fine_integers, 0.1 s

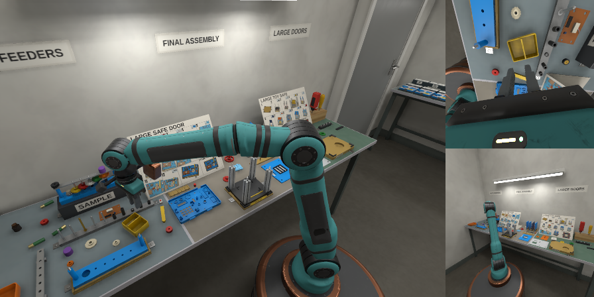R 634 471 137, 0 0 -100, 99 12 0, 22. Base. Camera 13 672 771, 56 -61 -56, -73 -68 1
63438,47059,13675,20749,23516,-22,2243,0,0,0

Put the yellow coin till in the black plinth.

64648,48969,8428,20574,23751,36,2243,0,-1,0
